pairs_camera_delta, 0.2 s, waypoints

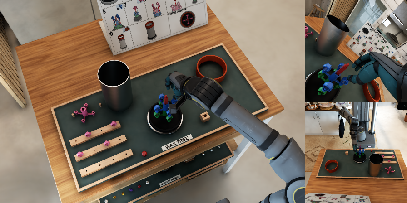R 63 -31 944, -11 41 91, -35 -87 35, 22, tips 13 22 105, 20 57 106, 5 57 106. Base. Camera 968, -1 -47 -88

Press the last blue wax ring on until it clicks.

position x=+0 y=+2 z=+4 rotation rx=-0.3 ry=-0.1 rz=+0.1 grip=+1 thumb thumb_x=+0 thumb_y=-1 thumb_z=+0 index index_x=+0 index_y=+0 index_z=+0 middle middle_x=+0 middle_y=-1 middle_z=+0 | base forward=+0 left=+0 turn_left=+0.0
